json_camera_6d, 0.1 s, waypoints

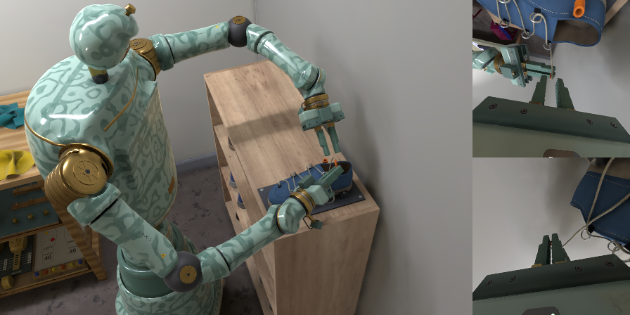R 276 37 1162, 74 -59 33, -36 7 93, 5. L 262 -20 1167, 28 96 -7, 95 -27 13, 19. Base. Camera 1016, -9 -71 -70
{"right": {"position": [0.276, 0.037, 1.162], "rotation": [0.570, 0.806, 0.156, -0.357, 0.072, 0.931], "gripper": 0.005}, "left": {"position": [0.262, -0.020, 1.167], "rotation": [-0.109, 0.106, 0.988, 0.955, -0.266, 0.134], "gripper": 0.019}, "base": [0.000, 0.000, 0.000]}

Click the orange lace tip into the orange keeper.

{"right": {"position": [0.276, 0.037, 1.162], "rotation": [0.571, 0.807, 0.151, -0.355, 0.077, 0.932], "gripper": 0.000}, "left": {"position": [0.266, 0.002, 1.167], "rotation": [-0.110, 0.102, 0.989, 0.955, -0.265, 0.133], "gripper": 0.019}, "base": [0.000, 0.000, -0.001]}
